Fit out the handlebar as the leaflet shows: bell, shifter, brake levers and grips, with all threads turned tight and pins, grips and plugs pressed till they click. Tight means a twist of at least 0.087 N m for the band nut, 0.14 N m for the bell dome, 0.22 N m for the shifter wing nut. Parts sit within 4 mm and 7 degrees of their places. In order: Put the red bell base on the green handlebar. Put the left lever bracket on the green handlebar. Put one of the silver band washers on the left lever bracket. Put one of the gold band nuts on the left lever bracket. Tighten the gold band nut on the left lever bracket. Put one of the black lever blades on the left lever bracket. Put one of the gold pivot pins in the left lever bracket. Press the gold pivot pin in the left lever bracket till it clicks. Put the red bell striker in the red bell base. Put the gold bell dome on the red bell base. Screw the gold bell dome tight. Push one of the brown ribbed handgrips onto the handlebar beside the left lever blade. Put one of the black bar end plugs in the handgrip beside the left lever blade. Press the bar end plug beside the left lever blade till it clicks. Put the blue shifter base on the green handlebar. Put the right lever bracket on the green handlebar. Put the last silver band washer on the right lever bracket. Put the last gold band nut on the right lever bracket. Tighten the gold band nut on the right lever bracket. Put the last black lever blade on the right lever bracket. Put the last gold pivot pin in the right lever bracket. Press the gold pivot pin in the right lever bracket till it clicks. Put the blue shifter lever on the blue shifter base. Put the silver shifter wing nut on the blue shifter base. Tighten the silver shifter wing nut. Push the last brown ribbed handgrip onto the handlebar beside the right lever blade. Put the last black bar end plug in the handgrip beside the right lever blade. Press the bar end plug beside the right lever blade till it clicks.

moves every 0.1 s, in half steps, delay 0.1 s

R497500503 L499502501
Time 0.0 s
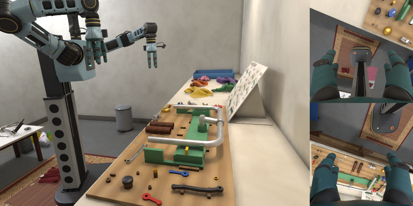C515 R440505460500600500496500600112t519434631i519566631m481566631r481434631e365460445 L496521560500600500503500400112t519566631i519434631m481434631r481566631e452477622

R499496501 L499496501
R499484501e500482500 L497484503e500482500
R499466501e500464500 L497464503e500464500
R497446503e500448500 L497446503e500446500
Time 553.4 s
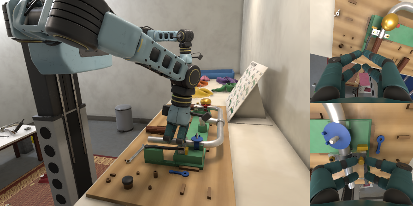C515 R512571387485599501468496405012t519486609i519514609m481514609r481486608e466482346 L541538510500600500494500400003t519511630i519493628m481492629r481511629e485477564

Lt500477486i500531478m500531477r500468477
Lt500474482i500534470m500535469r500465470
R500498503t500499500 Lt500481489i500525480m500526480r500473480
R500492503 Lt500488494i500517488m500518488r500481488
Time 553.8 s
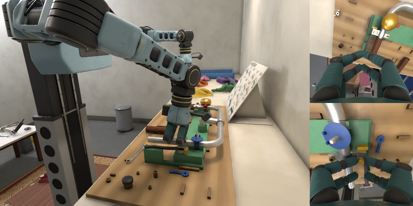C515 R512571387485599501468496405012t519486609i519514609m481514609r481486609e466482347 L541538510500600500494500400000t519507627i519498626m481496626r481506626e485477564

R500484503 Lt500494497i500509494m500510494r500490494
R504472502499500496500 Lt500500501i500500499m500501500r500499500
R508462500499500490500e488472484 Lt500504503i500494503m500494503r500505503
R516456496498500483500 Lt500504502
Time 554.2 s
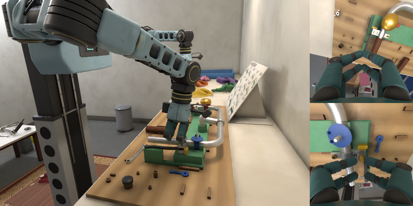C515 R512568387486599501468497405013t519485609i519514609m481514609r481485609e466481346 L541538510500600500494500400000t519509629i519496626m481495627r481507627e485477564

R520456495498500477500 Lt500500499i500500501m500500499r500499500
R519464497498500480500 Lt500486492i500519488m500520488r500480488
R516476499499500484500 Lt500475484i500534473m500534473r500466473
R511486501499500490500 Lt500477485i500532473m500532473r500468473
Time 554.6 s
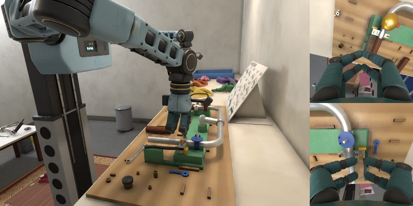C515 R516561386497600500468499405013t519485609i519514609m481514609r481485609e463476343 L541538510500600500494500400000t519507628i519497626m481495626r481506627e485477564

Lt500483490i500524482m500524482r500476482
Lt500489494i500515489m500516489r500483489
Lt500495498i500507496m500508496r500492495
Lt500502502i500498501m500499501r500501501
Lt500505503i500494503m500495503r500505503
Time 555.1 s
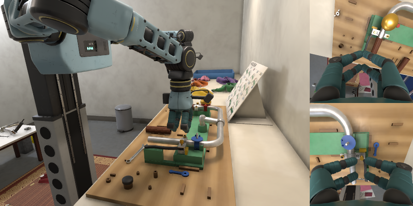C515 R517560386500600500468500405013t519485609i519514609m481514609r481485609e463475343 L541538510500600500494500400000t519508628i519496626m481495626r481507627e485477564

Rt500502501i500500501m500500502r500500501
Rt500511509i500501511m500501512r500499511 Lt500501501i500498502r500503501
Rt500524514i500497523m500497523r500503523 Lt500498500i500501501m500500501r500499500
Rt500536510i500497526m500498526r500504527 Lt500496499i500503500m500502500
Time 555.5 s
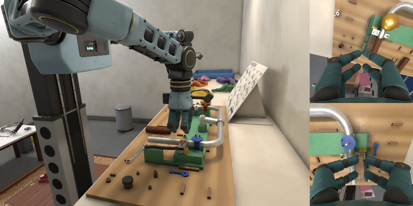C515 R517560386500600500468500405008t519491616i519515616m481515616r481485616e463475343 L541538510500600500494500400003t519511630i519492629m481491629r481511629e485477564

Rt500540498i500495519m500495519r500505519 Li500504500m500503500r500497500
Ri500494508 Lt500497500m500503500r500497500
Rt500522489i500490501 Li500503500m500503500r500497500
Rt500518486i500493500m500497500r500502500
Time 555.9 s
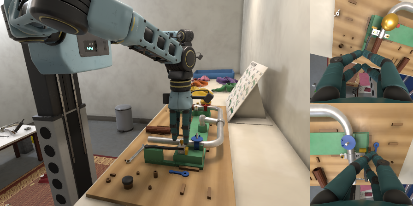C515 R517560386500600500468500405000t519519629i519529641m481512640r481488639e463475343 L541538510500600500494500400000t519508630i519494629m481493629r481508629e485477564

Rt496506494i500483496m500492495r500502496
Rt490495499i500482486m500499487r500503487 Lt500498499
Rt486482503i500483473m500501473r500501474 Li500503499m500503499r500497499
Rt487482502i500487468m500505473r500497473
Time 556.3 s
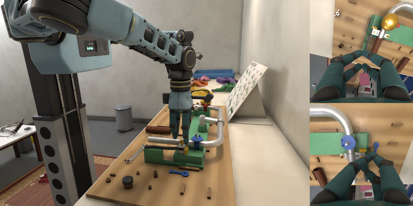C515 R517560386500600500468500405000t512516629i519524636m481507633r481492633e463475343 L541538510500600500494500400000t519508630i519495630m481494630r481508630e485477564

Rt494488501i500494478m500505480
Rt496494500i500497486r500496490
Rt498497501i500501495m500503497r500497497
Ri500501497m500502497r500497497
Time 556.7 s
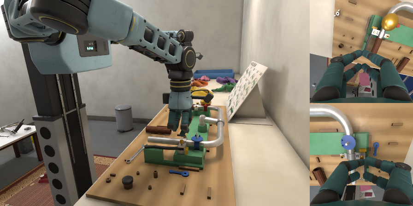C515 R517560386500600500468500405000t502501631i519513609m481511609r481489609e463475343 L541538510500600500494500400000t519508630i519495630m481494630r481508630e485477564

R497504503i500500498m500501497r500499497
R497508503t499501500r500500497
R499512501m500500498r500500498
R500518503t499501500i500499499
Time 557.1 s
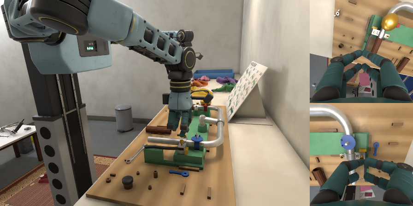C515 R517561386500600500468500405000t502499632i519514607m481512606r481488606e463475343 L541538510500600500494500400000t519508630i519495630m481494630r481508630e485477564

R500520503 Lr500497499
R500520503 Lm500503499
R499518501t500501500 Lt500497499
R499520501
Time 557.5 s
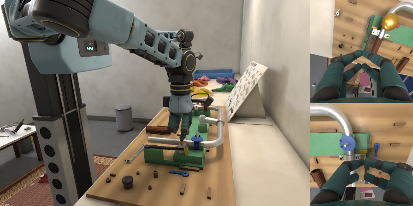C515 R517563386500600500468500405000t501502631i519513606m481512605r481487605e463476343 L541538510500600500494500400000t519508630i519495630m481494630r481508630e485477564

R497522500
R497522500t500497501 Lr500496499
hold
Rt500496502 Lm500504499
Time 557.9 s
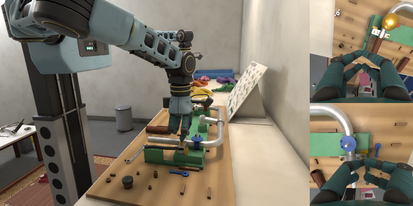C515 R517563386501600500468500405000t501504631i519513606m481512605r481487605e463477343 L540538510500600500494500400000t519507630i519495630m481494630r481507630e485477564

Rt499495502
R497512500t500497502
Rt500496502
Rt500495502 Lt500498500
hold
R497512500t500494503 Lm500503499
R497508500 Lt500498499
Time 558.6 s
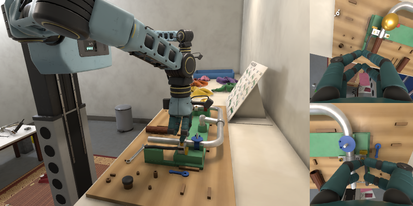C515 R517564386500600500468500405000t501502631i519513606m481512605r481487605e463477343 L541538510500600500494500400000t519508631i519494630m481494630r481507630e485477564

R496502501t500494503
R490492504t500494502
R481478509t500496501
R470466514t500496501
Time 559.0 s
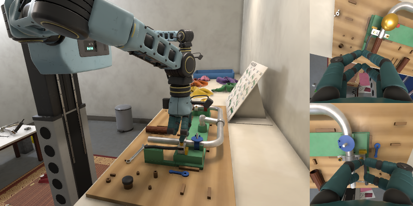C515 R516564386500600500468500405000t501499633i519513606m481512605r481487605e463477343 L541538510500600500494500400000t519508631i519494630m481494630r481507630e485477564

R465458515t500501499
R467464514t500503499
R474474510
Rt500502499
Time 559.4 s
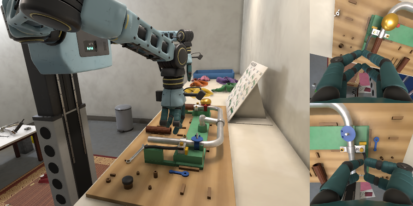C515 R511557387501600500468500405000t501499633i519513606m481512605r481487605e460474341 L541538510500600500494500400000t519508631i519494630m481494630r481507630e485477564

hold
hold
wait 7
Rt501496501i500501502m500502503r500498503
Rt505480506i500512515m500512516r500488516
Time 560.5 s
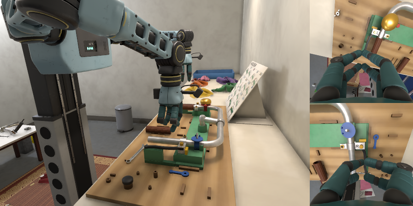C515 R510556388500600500468500405000t501501632i519513606m481512605r481487605e460473340 L541538510500600500494500400000t519508631i519494630m481494630r481507630e485477564

Rt511458506i500531525m500532525r500468525
Rt514445499i500543522m500544522r500457522
Rt511456494i500538512m500538512r500462512
Rt507473493m500524503r500476503
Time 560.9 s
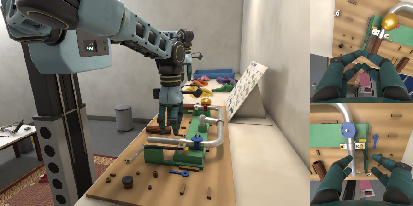C515 R510556388500600500468500405062t511461639i519539629m481539629r481461629e460473340 L541538510500600500494500400000t519508631i519494630m481494630r481507630e485477564

Ri500514499m500514499r500486499
hold
Rt501499499
R500500500500494500500t501511499i500489499m500489499r500511499
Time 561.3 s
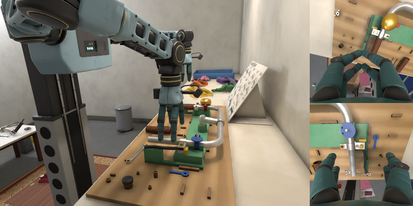C515 R510556388500600500468500405112t518434632i519565632m481565632r481435632e460473340 L541538510500600500494500400000t519508631i519494630m481494630r481507630e485477564

R502502496499482499500i500488500
R503502486497462500500t500511499i500489499m500490499r500510499
R505504476494438500500t500511499i500489499m500490499r500510499
R509506468494418500500t500512496i500489498m500488499r500512499 Lm500504499
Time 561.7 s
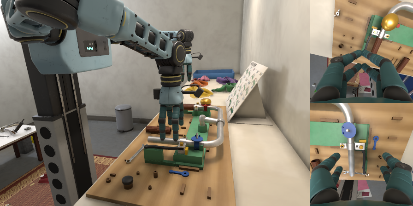C515 R510556387500600500476500403093t519446631i519554631m481555631r481445631e459473340 L541538510500600500494500400000t519508631i519494630m481494630r481507630e485477564

R512506462493404501500t500513489i500488492m500488494r500512494
R513506458493398504500t500518483i500485486m500486487r500514487e489496491
R513506455493394504500t500515485i500484483m500483483r500516483e490496492
R513506455493392504500t500510489i500487486m500486485r500513485e490496492
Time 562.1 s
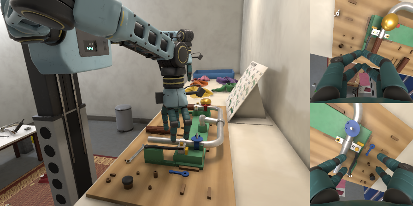C515 R512557381501600496524496403060t518464621i519539625m481541626r481460626e458473339 L541538510500600500494500400000t519508631i519494630m481495631r481507630e485477564

R512506457491392505500t500508494i500491490m500490489r500510489e489500491
R512506457491392505500t500509498i500492495m500492494r500509494e490500492
R512506457491392508500t500504499i500491497m500492497r500509497
R513506455491392508500t500504500i500497499m500497499r500503499
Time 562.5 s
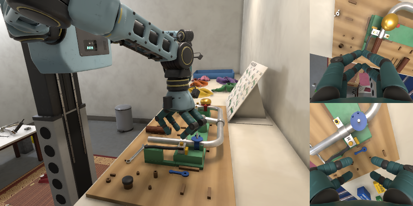C515 R514558373501600493574494433032t519478610i519525610m481525611r481474611e457472338 L541538510500600500494500400000t519508631i519494630m481495631r481508630e485476564

R513506455491392511500i500495499m500495499r500505499 Lm500503498
R512510459492400510500t500504498i500495497m500495497r500505497
R510516466492414510500t500501500i500497500m500497500r500503500
R507524475493434507500m500499500r500501500
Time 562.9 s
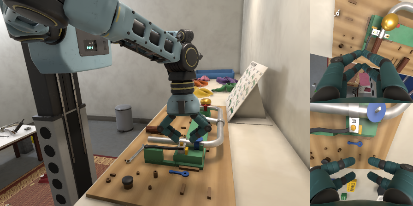C515 R517559366502599489599497485021t519482609i519519609m481519609r481481609e457472338 L541538510500600500494500400000t519508631i519494630m481494630r481508630e485476564

R505534485496458504500
R502542493497478503500
R500548497
R499550501
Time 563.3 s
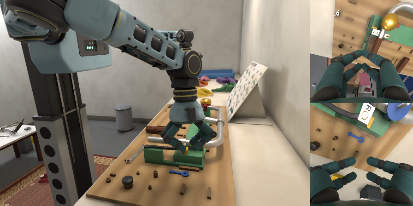C515 R518564362502599487599500514020t519482609i519518609m481518609r481482609e458474338 L541538510500600500494500400000t519508631i519494630m481494630r481507630e485476564

R499550501
R498550504
R498548504
R499542501
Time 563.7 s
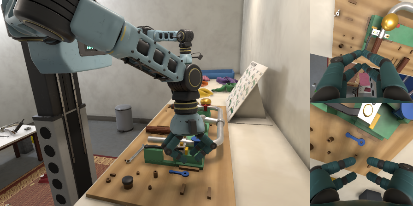C515 R518572362502599486599501516020t519482609i519518609m481518609r481482609e459478340 L541538510500600500494500400000t519508631i519494630m481494630r481507630e485476564

R499534501
R499522501
hold
hold
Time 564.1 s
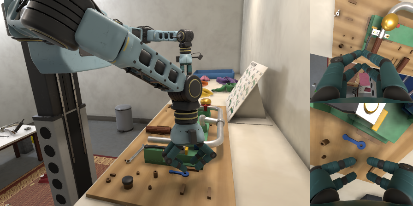C515 R518577362502599486599500516020t519482609i519518609m481518609r481482609e460481341 L541538510500600500494500400000t519508631i519494630m481494630r481507630e485476564

hold
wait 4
R498508507
R497518511
R495530515e507512507
